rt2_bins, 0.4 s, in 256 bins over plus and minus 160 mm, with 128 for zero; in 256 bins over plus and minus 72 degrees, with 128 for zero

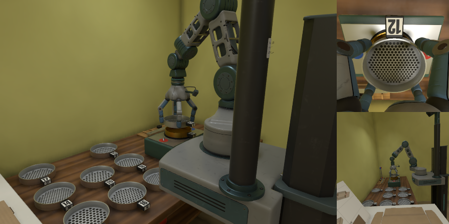R 429 -219 163, 0 0 -100, 70 72 0, 117, tips 0 -66 157, 68 0 158, 0 70 158, -66 0 158. Base. Camera -235 576 478, 65 -72 -26, -74 -67 0

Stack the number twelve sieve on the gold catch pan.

0 127 125 123 128 128 128 93 128 128 128 128 129 127 128 128 127 128 129 128 128 128 128
